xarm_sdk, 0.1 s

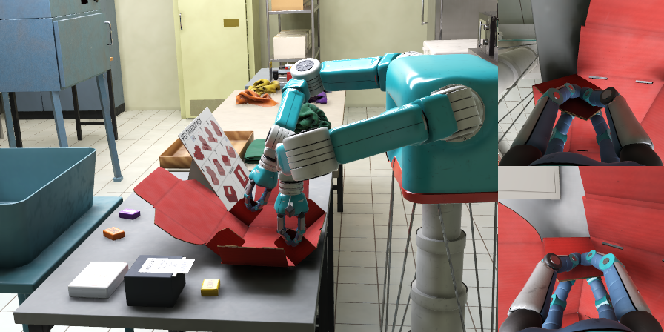R 502 -147 70, 41 -2 -91, -63 72 -30, 2, tips 0 -7 123, 6 0 122, 0 9 124, -7 0 122. L 384 112 71, 2 2 -100, 71 70 3, 0, tips 0 6 122, 8 0 124, 0 -6 122, -9 0 122. Base. Camera 333 1661 714, 9 -96 -28, -100 -8 -4
right.set_servo_cartesian([502.2, -146.9, 70.4, -162.0, 16.1, -133.4])
right.set_gripper_position(13)
right.move_thumb(0.0, -6.6, 122.6)
right.move_index(6.2, 0.0, 122.1)
right.move_middle(0.0, 8.7, 123.8)
right.move_ring(-7.4, 0.0, 122.2)
left.set_servo_cartesian([384.3, 111.5, 70.6, 178.6, 0.1, 134.4])
left.set_gripper_position(0)
left.move_thumb(0.0, 5.8, 122.1)
left.move_index(8.2, 0.0, 123.9)
left.move_middle(0.0, -6.4, 122.1)
left.move_ring(-8.9, 0.0, 122.4)
base.move(0.0, 0.0, 0.0)

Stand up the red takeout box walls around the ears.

right.set_servo_cartesian([484.8, -138.1, 62.2, -160.0, 19.3, -131.0])
right.set_gripper_position(0)
right.move_thumb(0.0, 22.7, 97.1)
right.move_index(-29.1, 0.0, 84.4)
right.move_middle(0.0, -31.6, 82.4)
right.move_ring(29.1, 0.0, 84.4)
left.set_servo_cartesian([400.7, 109.2, 50.3, 181.4, -1.5, 135.6])
left.move_thumb(0.0, -22.0, 98.2)
left.move_index(-33.4, 0.0, 79.9)
left.move_middle(1.0, 30.9, 82.6)
left.move_ring(28.1, 0.0, 84.3)
base.move(0.1, 0.0, 0.0)
